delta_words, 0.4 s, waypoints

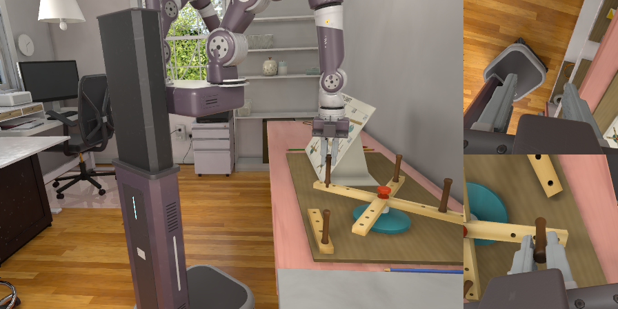R 269 294 848, 0 100 0, -93 0 37, 17. L -40 159 1516, 0 100 0, 100 0 -3, 56. Base. Camera 472, -1 30 95, 100 4 0

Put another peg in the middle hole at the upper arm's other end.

R right 28 up 16 away 22 tipaway 0 close 6 L near 1 tipaway 0 B500500500
